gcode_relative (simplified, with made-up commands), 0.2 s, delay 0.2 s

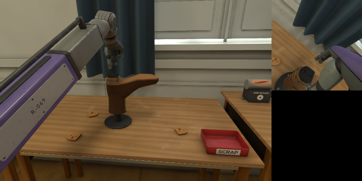R 710 -108 315, 0 0 -100, 100 8 0, 69, tips 15 5 122, 23 89 123, 6 89 123, -9 31 78, -18 32 70. Camera -115 -392 513, 91 19 -36, 19 -98 -2

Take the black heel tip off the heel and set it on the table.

G91 G1 X-0.1 Y0.7 Z-16.2 A0.0 B0.0 C0.0 S56.7
M100 (thumb) 0.1 0.9 0.0
M100 (index) 0.0 -1.9 0.2
M100 (middle) 0.0 -3.3 0.0
